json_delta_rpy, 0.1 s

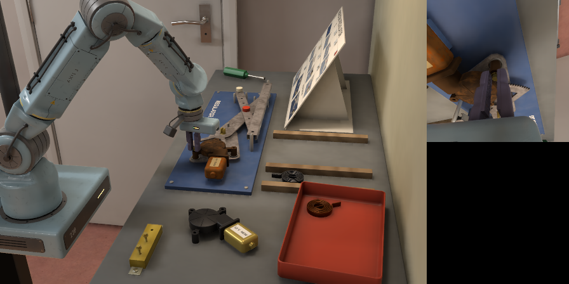R 428 245 55, 0 0 -100, -98 18 0, 9. Base. Camera 769 -1006 727, -19 87 -46, 98 20 -4

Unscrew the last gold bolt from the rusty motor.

{"arm": {"rotation": {"roll": -0.1, "pitch": -0.1, "yaw": 0.1}, "grip": 0.34}}
